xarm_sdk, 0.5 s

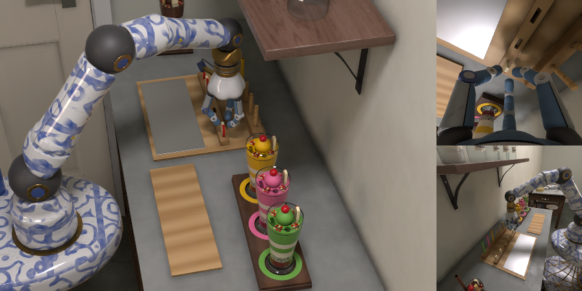R 521 184 913, 0 0 -100, 100 0 0, 19, tips 0 -23 147, 13 7 146, -14 8 147. Base. Camera 207 -1151 2053, 16 73 -67, 98 -21 0
arm.set_servo_cartesian([520.7, 184.0, 912.7, 179.8, 0.1, 90.3])
arm.set_gripper_position(115)
arm.move_thumb(0.0, -22.6, 146.7)
arm.move_index(12.5, 7.0, 146.4)
arm.move_middle(-13.7, 7.9, 146.8)
base.move(0.0, 0.0, 0.0)

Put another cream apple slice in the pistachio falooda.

arm.set_servo_cartesian([518.2, 185.3, 894.5, 180.3, 0.0, 90.8])
arm.set_gripper_position(93)
arm.move_thumb(0.0, -22.7, 146.7)
arm.move_index(10.8, 6.1, 146.5)
arm.move_middle(-10.6, 6.2, 146.8)
base.move(0.0, 0.1, 0.0)
